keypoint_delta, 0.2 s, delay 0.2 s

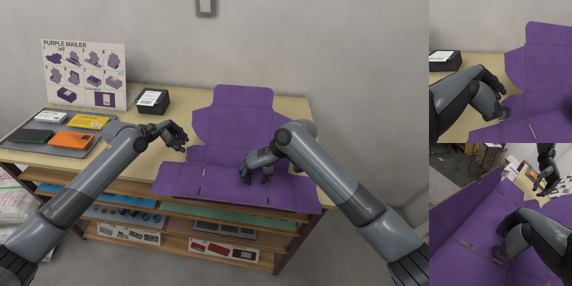R 138 574 412, 9 100 -4, -98 9 17, 30, tips 16 24 124, 26 70 124, 6 70 124, -15 70 121. L -108 513 529, 68 74 0, -5 5 -100, 26, tips 17 -13 123, 24 -57 125, 6 -54 125, -13 -56 121. Base. Camera 1445, 0 70 71, 100 0 0

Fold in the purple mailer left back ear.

R500512500510498494498502496t500500500i501508501m500506503r500500500 L517513534500500526497503477t501485499i499508499m500504499r501504500 B500500500
